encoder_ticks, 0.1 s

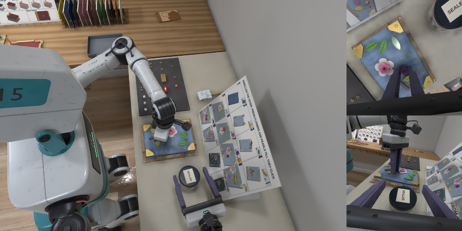R joints 81 76 -88 101 -20 60 -87, 438 -186 96, 7 95 -31, 100 -7 0, 105. L joints 104 14 -92 97 -76 90 49, 402 0 45, 0 0 -100, -55 -83 0, 21. Torso joints 207. Base. Camera 284 -343 898, 20 45 -87, 94 -35 3
2965,2918,1049,3198,1816,2736,1056,105,3234,2206,1005,3154,1182,3070,2611,21,207,0,0,2048

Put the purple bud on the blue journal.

2965,2918,1049,3197,1816,2736,1056,105,3227,2206,1000,3156,1174,3064,2611,15,207,0,0,2048
